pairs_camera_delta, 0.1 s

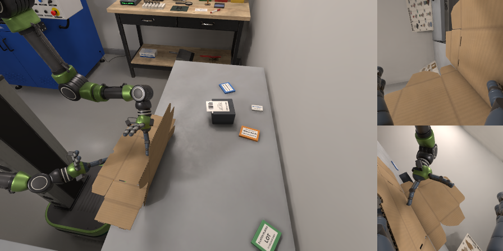R -359 120 778, 84 -52 -13, -26 -19 -95, 126, tips 0 -103 126, 12 101 129, -12 101 129. L -204 90 786, -8 88 -47, 19 48 86, 126, tips 0 94 133, 12 -101 129, -12 -101 129. Base. Camera 753, 0 -66 -75

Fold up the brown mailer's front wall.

R: position x=+30 y=-29 z=-33 rotation rx=-3.5 ry=-5.6 rz=+0.3 thumb thumb_x=+0 thumb_y=+0 thumb_z=+0 index index_x=+0 index_y=+1 index_z=-1 middle middle_x=+0 middle_y=+1 middle_z=-1 | L: position x=-3 y=+9 z=+6 rotation rx=-1.0 ry=-0.4 rz=+0.7 thumb thumb_x=+0 thumb_y=+12 thumb_z=-10 index index_x=+0 index_y=-1 index_z=-1 middle middle_x=+0 middle_y=-1 middle_z=-1 | base forward=+0 left=+0 turn_left=+0.0
